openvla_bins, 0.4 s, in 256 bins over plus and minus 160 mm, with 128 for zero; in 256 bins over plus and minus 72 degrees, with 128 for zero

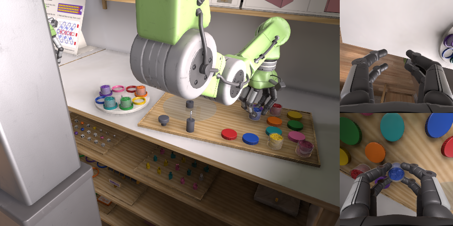R 287 -10 862, -1 85 52, -93 18 -31, 18, tips 19 -17 145, 18 17 145, -18 17 145, -18 -17 145. L -464 -201 988, -1 86 51, 96 16 -25, 40, tips 18 28 147, 18 -28 147, -18 -28 146, -18 28 147. Base. Camera 1277, 1 -86 -52

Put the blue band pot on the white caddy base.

106 98 116 128 128 128 5 128 128 128 128 128 128 128 128 128 128 128 128 128 128 128 128 128 128 81 128 128 128 128 128 128 128 128 128 128 128 128 128 128 128
